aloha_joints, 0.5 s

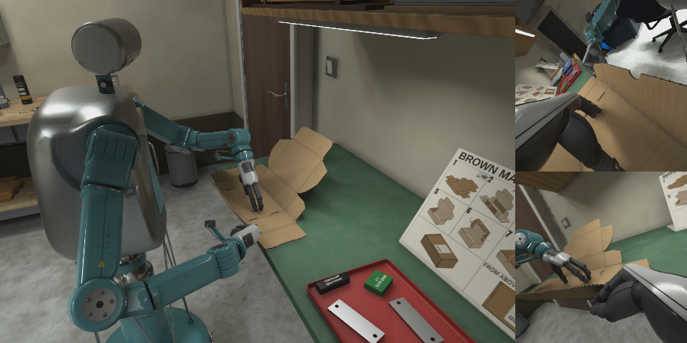R joints -19 43 -2 118 100 -36 3, 345 -176 874, -6 90 -43, 100 7 0, 0, tips 15 39 125, 21 49 125, 4 51 125. L joints 50 18 -56 97 63 -71 -35, 442 -16 864, 9 -2 -100, 1 100 -2, 96, tips 12 11 123, 21 -105 125, 3 -106 125. Torso joints 306. Base. Camera 143 -991 1496, 28 84 -46, 94 -34 -5
[0.874, 0.318, -0.971, 1.684, 1.093, -1.239, -0.608, 1.00, 0.012, 0.011, 0.123, 0.021, -0.105, 0.125, 0.003, -0.106, 0.125, -0.339, 0.743, -0.029, 2.068, 1.745, -0.633, 0.047, 0.00, 0.015, 0.039, 0.125, 0.021, 0.049, 0.125, 0.004, 0.051, 0.125, 0.306, 0.000, 0.000, 0.000]

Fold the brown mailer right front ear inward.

[0.870, 0.315, -0.982, 1.672, 1.082, -1.242, -0.609, 1.00, 0.015, 0.011, 0.123, 0.021, -0.105, 0.125, 0.004, -0.105, 0.125, -0.064, 0.858, -0.193, 2.148, 1.270, -0.669, 0.569, 0.00, 0.016, 0.044, 0.123, 0.021, 0.048, 0.125, 0.004, 0.050, 0.125, 0.306, 0.000, 0.000, 0.000]
